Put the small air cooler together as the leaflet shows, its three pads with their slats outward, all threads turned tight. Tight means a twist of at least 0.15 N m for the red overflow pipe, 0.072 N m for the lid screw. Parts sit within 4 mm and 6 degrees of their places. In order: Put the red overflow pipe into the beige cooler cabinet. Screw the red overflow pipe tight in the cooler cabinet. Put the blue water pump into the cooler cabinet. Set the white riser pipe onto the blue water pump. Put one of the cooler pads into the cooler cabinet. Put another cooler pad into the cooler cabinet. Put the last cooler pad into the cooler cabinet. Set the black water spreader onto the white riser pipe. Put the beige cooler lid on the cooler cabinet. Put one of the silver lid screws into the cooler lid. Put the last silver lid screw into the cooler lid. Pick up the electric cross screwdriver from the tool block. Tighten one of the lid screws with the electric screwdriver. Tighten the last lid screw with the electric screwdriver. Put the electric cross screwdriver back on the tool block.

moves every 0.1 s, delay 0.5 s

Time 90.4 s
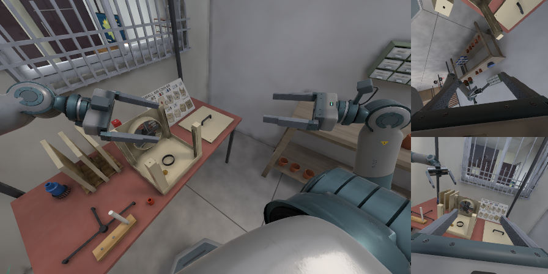C547 R557566355417523550549491586128e629624281 L463574337584550522487478597128e351544257

L452521485496497532500e515469509
L456514488497496528500e513475508
L461509492498496524500
L467505494499496520500
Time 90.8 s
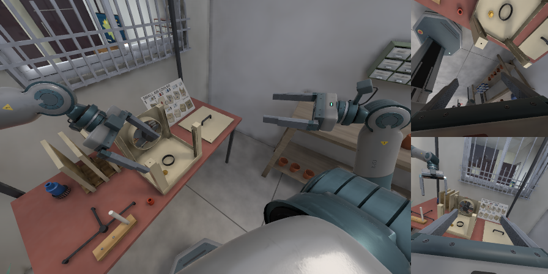C547 R557566355417523550549491586128e629624281 L454594323554584504501494600128e356532263

L474503495500497515500
L481502496500498511500
hold
hold
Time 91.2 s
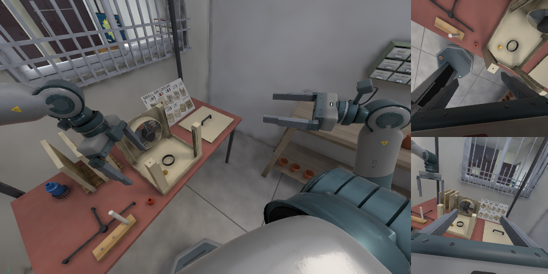C547 R557566355417523550549491586128e629624281 L439602318521598500498500600128e360522265

L498500499
hold
hold
hold
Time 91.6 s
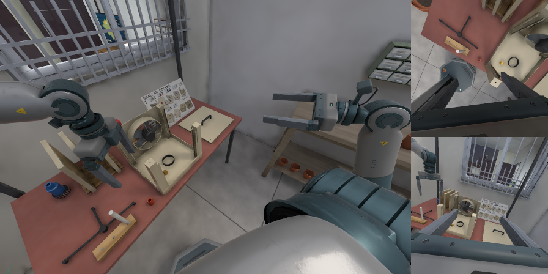C547 R557566355417523550549491586128e628624281 L430604316503600500495500600128e362518266

L500501499
hold
hold
L501502498
hold
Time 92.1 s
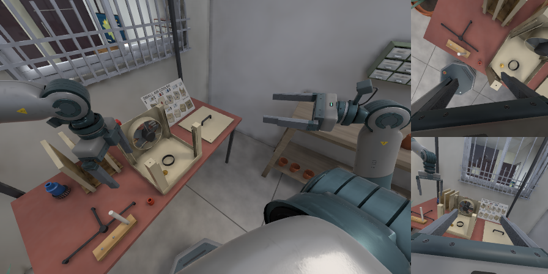C547 R557566355417523550549491586128e628624281 L429604316500600500494500600128e363517266

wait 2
L500511499501500500495
L500524499501500500484
L500543499
L499558499500500500488
L500572498
L500581498500500500487e502548518
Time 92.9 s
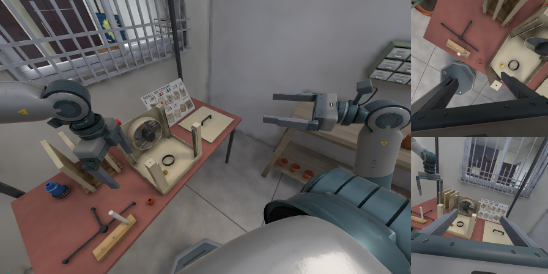C547 R557566355417523550549491586128e628624281 L429604316500600500494500600128e363517267

L500585498
L499587499501500501487
L499587499
L500587499501501500490e507558512
